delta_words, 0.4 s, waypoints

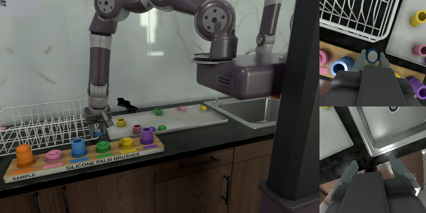R 470 250 1043, -2 99 13, 99 0 14, 94. L -266 372 820, -23 89 40, 88 1 48, 40. Base. Camera 451, -1 31 95, 100 2 0

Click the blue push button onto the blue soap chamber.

R right 0 L right 27 up 47 near 11 tipaway 0 close 13 B500500500
